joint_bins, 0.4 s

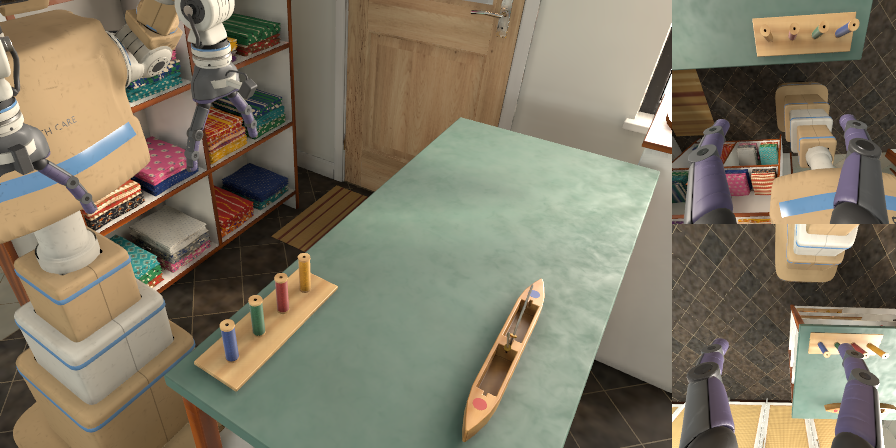R joints 150 11 -124 93 -70 56 74, 373 -172 321, 0 0 -100, 0 100 0, 126, tips 0 -74 146, 0 74 147. L joints 147 10 -122 92 -70 53 -104, 379 158 305, 0 0 -100, 0 -100 0, 126, tips 0 75 146, 0 -74 147. Torso joints 479. Base. Camera 999 -394 740, -45 66 -60, 82 57 1

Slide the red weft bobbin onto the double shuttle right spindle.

128 128 128 129 128 128 128 255 128 128 128 128 128 128 128 128 128 129 128 128 128 255 128 128 128 128 128 128 128 164 142 79
